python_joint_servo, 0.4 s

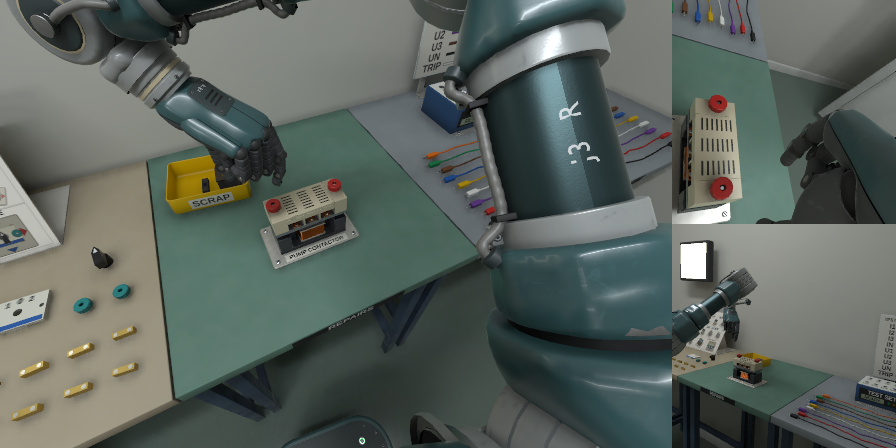R joints 127 7 -115 87 -50 113 3, 451 -12 209, 1 0 -100, -44 -90 0, 34, tips 15 13 125, 15 80 125, 7 44 70, -10 41 61, -22 40 55. Torso joints 650. Base. Camera 125 -25 484, 59 -20 -78, -32 -95 0
arm.servo_j([2.214, 0.130, -2.007, 1.510, -0.878, 1.979, 0.044])
arm.gripper.move(0.034)
arm.move_thumb(0.015, 0.013, 0.125)
arm.move_index(0.015, 0.080, 0.125)
arm.move_middle(0.007, 0.044, 0.070)
arm.move_ring(-0.010, 0.041, 0.061)
arm.move_little(-0.022, 0.040, 0.055)
torso.move(0.650)
base.move(0.000, 0.000, 0.000)

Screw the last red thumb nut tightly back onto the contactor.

arm.servo_j([2.249, 0.116, -2.020, 1.513, -0.844, 1.974, 0.030])
arm.gripper.move(0.036)
arm.move_thumb(0.015, 0.011, 0.125)
arm.move_index(0.015, 0.082, 0.125)
arm.move_middle(0.007, 0.043, 0.073)
arm.move_ring(-0.010, 0.040, 0.065)
arm.move_little(-0.021, 0.038, 0.059)
